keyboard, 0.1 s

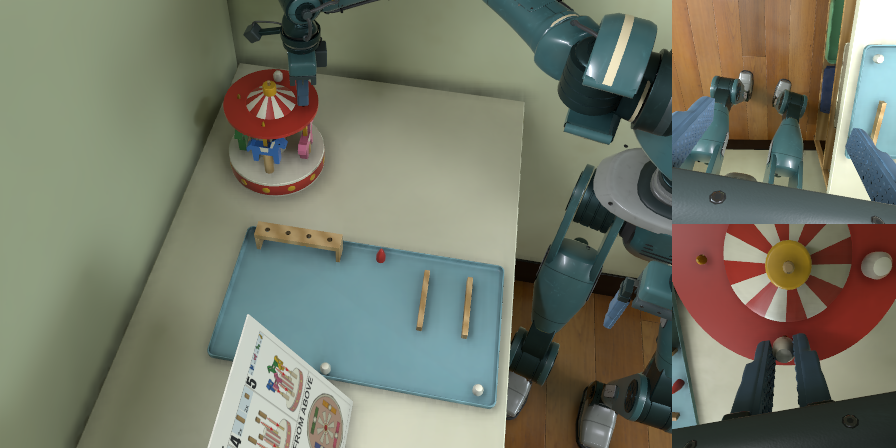R -69 888 929, -2 100 -1, -8 0 100, 17. L 420 810 392, 0 100 0, -91 0 40, 110. Base. Camera 1870, -1 82 58, 100 1 0

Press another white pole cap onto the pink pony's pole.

R> f2 x17
